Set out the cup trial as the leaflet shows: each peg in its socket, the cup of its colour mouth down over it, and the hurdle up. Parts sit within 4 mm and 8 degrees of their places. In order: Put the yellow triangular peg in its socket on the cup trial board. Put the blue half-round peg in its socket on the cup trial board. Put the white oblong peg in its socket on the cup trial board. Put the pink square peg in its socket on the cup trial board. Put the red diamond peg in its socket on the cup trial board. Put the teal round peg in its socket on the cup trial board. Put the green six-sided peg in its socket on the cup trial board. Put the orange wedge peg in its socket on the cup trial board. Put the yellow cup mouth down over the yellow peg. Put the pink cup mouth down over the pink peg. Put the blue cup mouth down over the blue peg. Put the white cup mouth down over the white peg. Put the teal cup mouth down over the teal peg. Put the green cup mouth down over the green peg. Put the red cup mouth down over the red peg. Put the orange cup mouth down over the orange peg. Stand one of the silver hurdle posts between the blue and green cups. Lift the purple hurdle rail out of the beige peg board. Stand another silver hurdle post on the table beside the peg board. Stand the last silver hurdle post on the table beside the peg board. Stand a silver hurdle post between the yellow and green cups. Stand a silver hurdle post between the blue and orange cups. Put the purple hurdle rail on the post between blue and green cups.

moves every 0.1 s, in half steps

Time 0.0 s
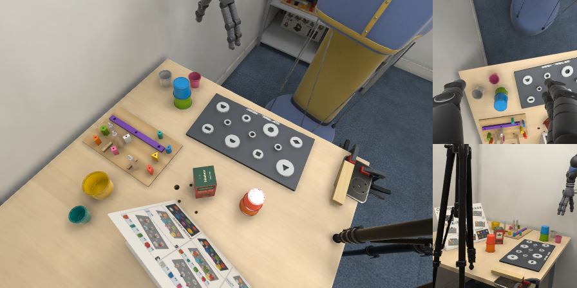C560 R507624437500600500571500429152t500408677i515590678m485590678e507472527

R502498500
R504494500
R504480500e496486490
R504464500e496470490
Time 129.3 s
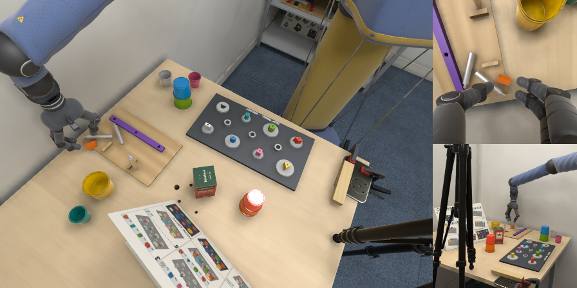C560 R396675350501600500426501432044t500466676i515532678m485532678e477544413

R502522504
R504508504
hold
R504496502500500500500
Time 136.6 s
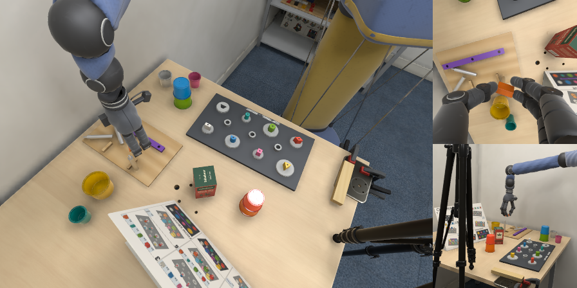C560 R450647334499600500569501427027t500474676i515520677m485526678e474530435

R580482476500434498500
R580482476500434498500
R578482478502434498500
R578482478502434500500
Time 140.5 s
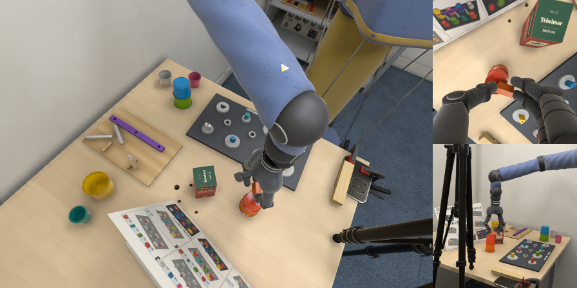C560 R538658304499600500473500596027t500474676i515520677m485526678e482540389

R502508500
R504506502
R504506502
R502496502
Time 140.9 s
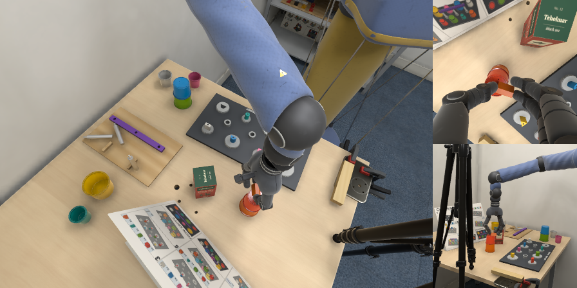C560 R538660304499600499473500596026t500475676i515520677m485526678e482541389

hold
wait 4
Rt500505499i500499500
Rt500503499m500496499
Rt500499500i500501500m500501500
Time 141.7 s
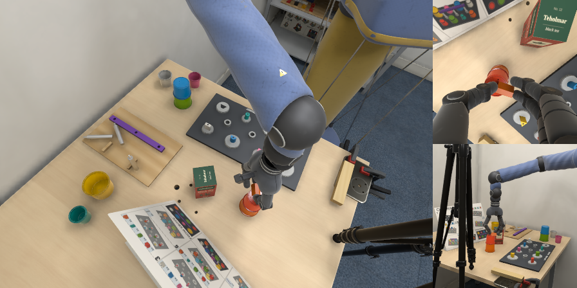C560 R538660304499600499473500596026t500474676i515519677m485526678e482541389

Rt500498500i500502500m500502500
Rt500497500i500504500m500503500
Rt500496500i500505500m500504500
R502496502t500493500i500510501m500506500
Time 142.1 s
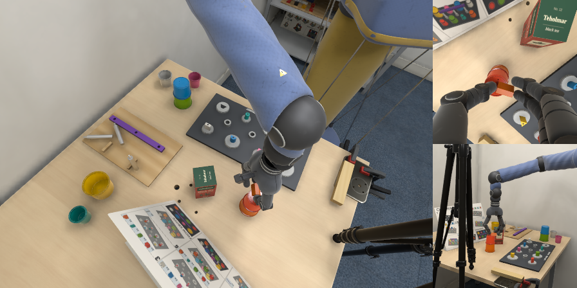C560 R538660304499600499473500596033t500471676i515523677m485530678e482541389

Ri500510501m500504500
hold
hold
Ri500502500
hold
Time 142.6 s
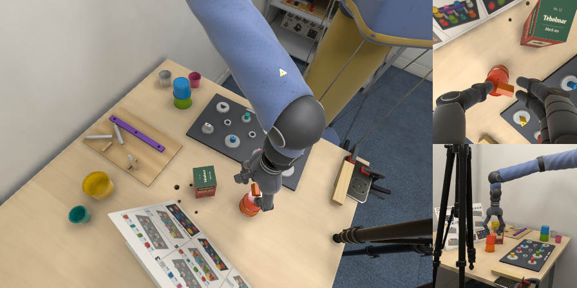C560 R538660304499600499473500596046t500465676i515533678m485534678e482541389

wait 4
R502496500
hold
hold
R502494502t500499500i500501500m500501500
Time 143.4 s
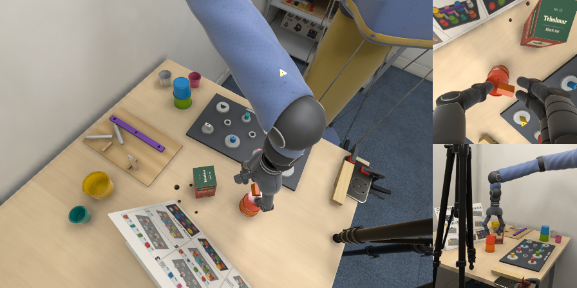C560 R538659303499600499473500596046t500465676i515533678m485534678e482541389

R502484502t500493500i500507500m500507500
R502472502498502500500t500493500
R500462508486508496500i500506500
R498462514472514493500
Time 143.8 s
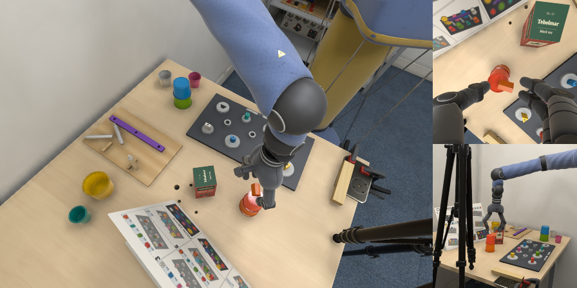C560 R538654304501600492478508597059t500459676i515540678m485540678e480539394

R496478520460518491500
R496496518456520491500
R498506516456518493500
R498512514458516495500
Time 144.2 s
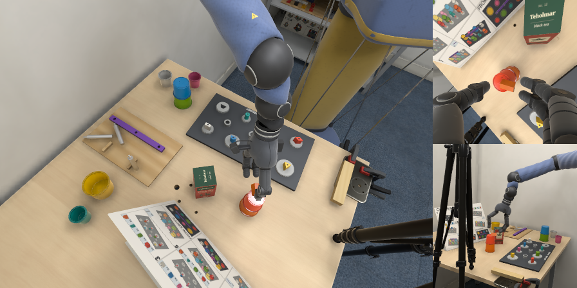C560 R537653306502592462492538592060t500458676i515540678m485540678e475536419

R500516512462512495500
R500518510466508497500
R500520510470504499500
R498522508472502499500
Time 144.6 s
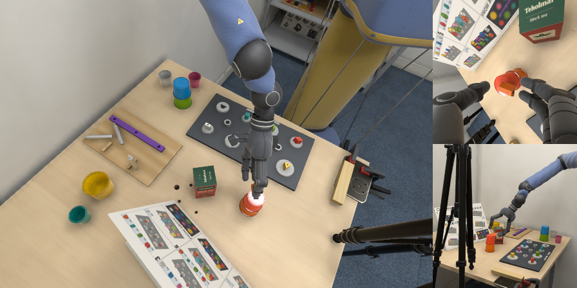C560 R537657307501581441497559581060t500458676i515540678m485540678e474534433

R500520506476500498500
R500516506482500498500
R500508504
hold
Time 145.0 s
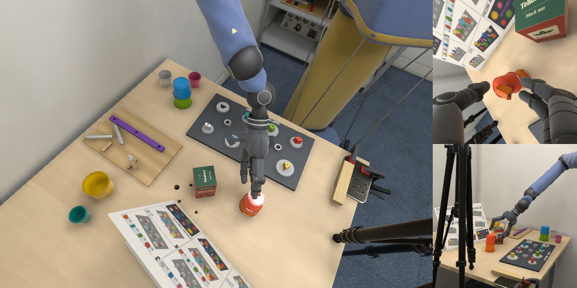C560 R537660308502575434498566575060t500458676i515540678m485540678e474534436

R502498502498500500500
hold
hold
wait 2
R502496496
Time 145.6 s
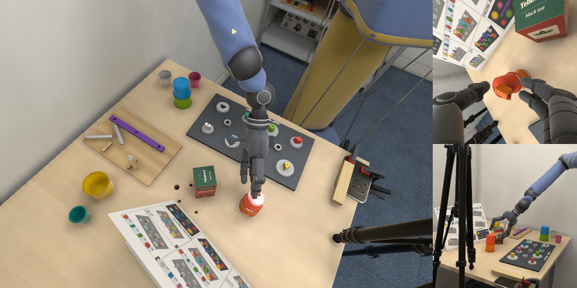C560 R537660308502575433498567575060t500458676i515540678m485540678e474534436

R502496492500502500500
R504496488
R504496484
R504494484500502500500
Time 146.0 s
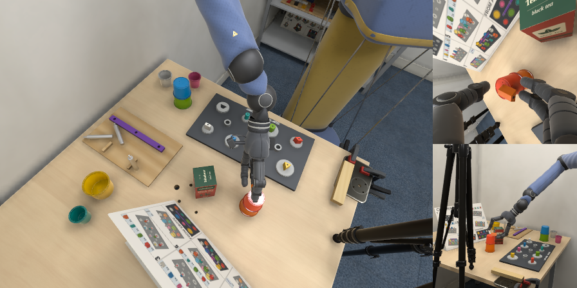C560 R537660305501575433499567575060t500458676i515540678m485540678e474535433

R504492486
R504486490
R502480496
R502478498
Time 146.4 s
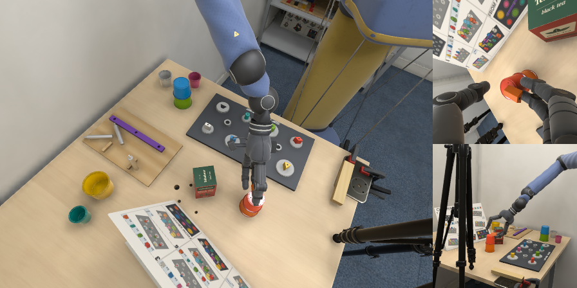C560 R537658302501575433500567575060t500458676i515540678m485540678e474536433

R502480498
R502480496
R502480494
R502480492
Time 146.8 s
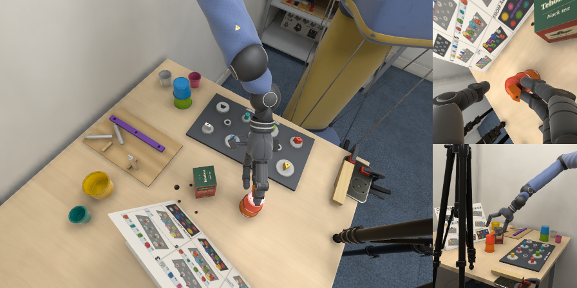C560 R537654301501575433499567575060t500458676i515540678m485540678e474535433

R502480492
R502482492
R502484490
R504488492
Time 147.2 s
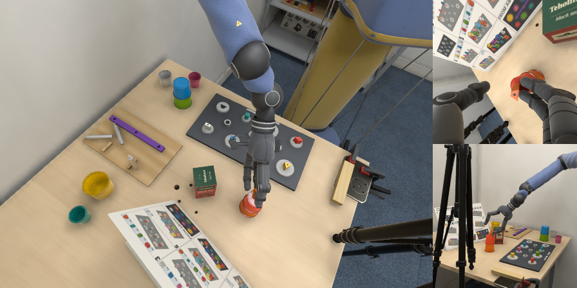C560 R537651299501575433500567575060t500458676i515540678m485540678e474534433

R504488494
R502482500
R502474508
R502464514
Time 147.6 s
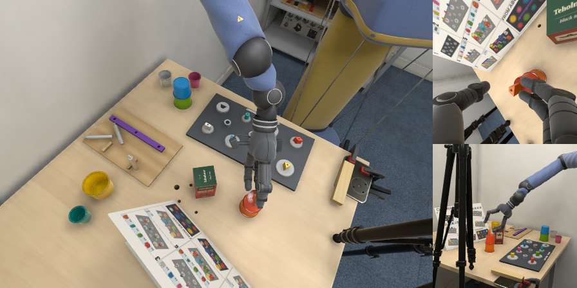C560 R537648298501575433499567575060t500458676i515540678m485540678e474534434

R502458514
R502464510
R502474506
R500486504
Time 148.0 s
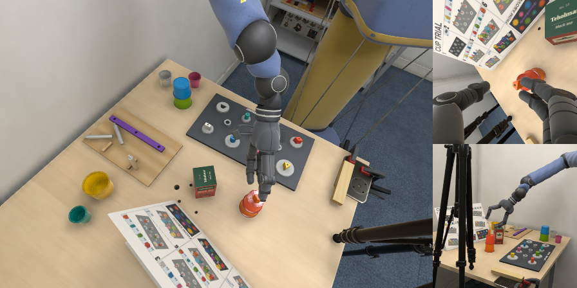C560 R537641301501575433499567575060t500458676i515540678m485540678e474531438

hold
R502496502
hold
R502496502500502500500t500504500i500496500m500496500
R504496500504508500500t500512500i500488500m500488500
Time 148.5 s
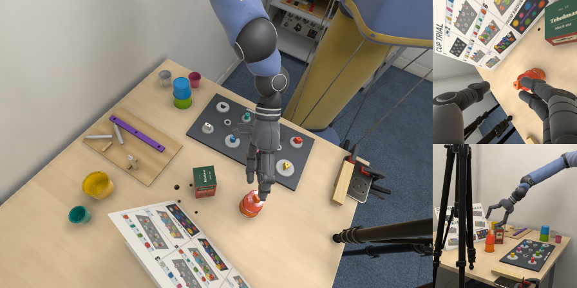C560 R537640301500575433500567575059t500459676i515540678m485540678e474531439

R506498500510514500500m500488500
R506498498518520500500t500512500i500488500m500488500
R506498498522526500500t500502500i500499500m500498500
R506498496522530498500t500505499i500497499m500496499
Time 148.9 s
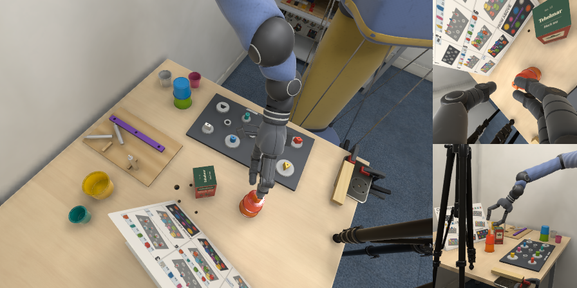C560 R537641300493581442512558581033t500472676i515527678m485527678e474534428

R508498496524534498500t500501500i500499500m500499500e508516400
R508498496526540495500t500503499i500497499m500497499e516514386
R506496494526546493500t500502500i500498500m500497500e520512386
R506498496526552491500t500500501i500501500m500499500
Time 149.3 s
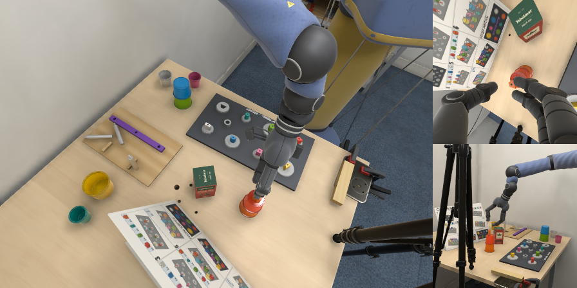C560 R538641300484591461539542582029t500474676i515526677m485525678e477537407

R506498496524556490500t500502500i500499500m500498500
R506500496522558488500t500499500i500501500m500501500
R506500496520558488500t500503499i500498500m500498500e523498428
R504500498516558488500t500500501i500498501e519480442
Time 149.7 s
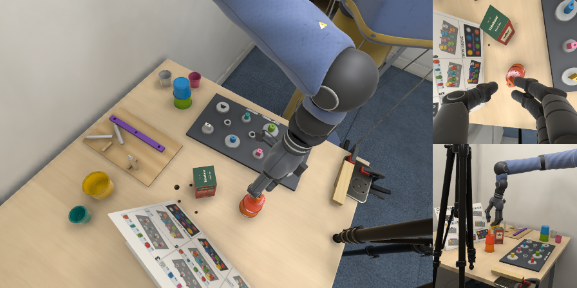C560 R539642299482597483574525563028t500475676i515526677m485524678e482538389

R504500498512558488500t500501500i500500501m500499500e515462454
R504500498510558488500t500504499i500498499m500497499e511456464
R502498498508560488500t500500501i500498500m500500501e507458474
R502500498504560488500t500499500
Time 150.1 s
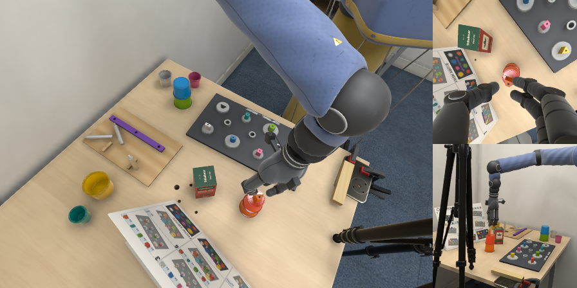C560 R539643299488599497596513525023t500478676i515524677m485522677e485529381

R502502500502560488500t500498501m500501501
R502504502500560490500
R502500500498560492500
R502502500498560492500
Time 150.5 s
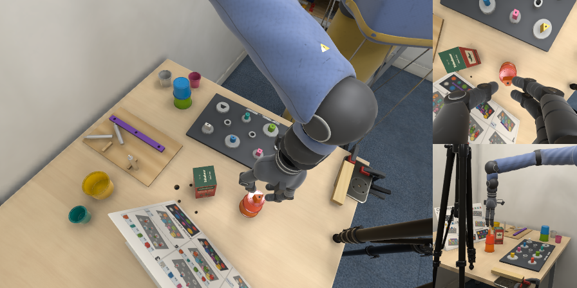C560 R539644298495600501598505478025t500476677i515523678m485523679e484530382

R502502500498560492500
R504502500498560494500
R504502502496560496500
R504502502496560498500
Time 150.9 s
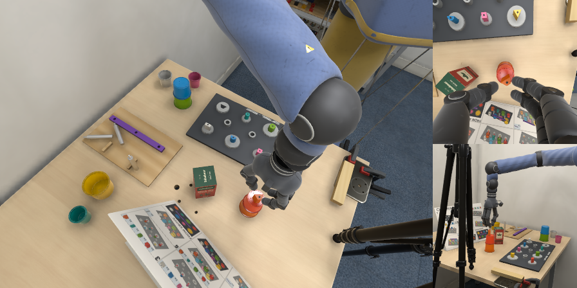C560 R540646298500600500577500436025t500476677i515523678m485523679e483532385

R504502502496560498500
R504502500496560496500
R504502502496562496500
R504502502496560498500
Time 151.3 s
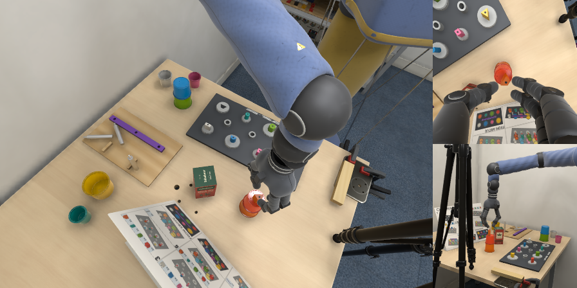C560 R540647298502600497539496408025t500476677i515523678m485523679e482534388

R504502502496556500500e498470498
R504500502496546500500
R502496502496538500500
R502496502498520500500
